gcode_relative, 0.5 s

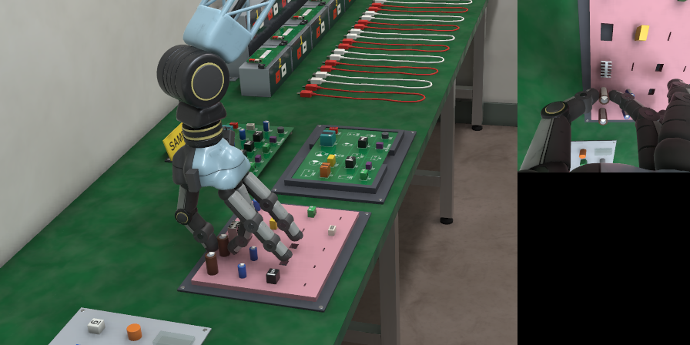R 608 394 29, -5 -1 -100, -98 -20 5, 15, tips 0 -20 176, 30 112 167, 0 18 178, -30 114 166. Camera -110 1329 736, 50 -74 -45, -85 -52 -9

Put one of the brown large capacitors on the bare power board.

G91 G1 X0.5 Y-12.9 Z37.8 A0.0 B-0.1 C-6.4 S0.3
M100 (ring) 0.0 -1.1 0.2
